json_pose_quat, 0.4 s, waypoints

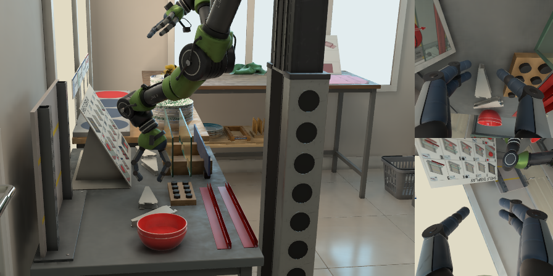R 274 -433 426, 64 55 -53, -46 83 31, 52, tips 0 -35 145, 12 34 147, -12 34 147. L 318 -70 6, 9 25 -96, -99 14 -6, 44, tips 0 31 145, 12 -30 147, -12 -30 147. Base. Camera 395 1522 591, -15 -95 -28, -99 15 2
{"right": {"position": [0.274, -0.433, 0.426], "rotation": [0.415, -0.148, 0.862, 0.251], "gripper": 0.052, "thumb": [0.000, -0.035, 0.145], "index": [0.012, 0.034, 0.147], "middle": [-0.012, 0.034, 0.147]}, "left": {"position": [0.318, -0.070, 0.006], "rotation": [0.118, -0.652, 0.746, 0.065], "gripper": 0.044, "thumb": [0.000, 0.031, 0.145], "index": [0.012, -0.030, 0.147], "middle": [-0.012, -0.030, 0.147]}, "base": [0.000, 0.000, 0.000]}

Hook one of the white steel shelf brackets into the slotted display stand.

{"right": {"rotation": [0.415, -0.145, 0.863, 0.251]}, "left": {"position": [0.321, -0.053, 0.014], "rotation": [0.116, -0.653, 0.746, 0.062], "gripper": 0.045, "index": [0.012, -0.031, 0.146], "middle": [-0.012, -0.031, 0.146]}, "base": [0.001, 0.000, 0.000]}
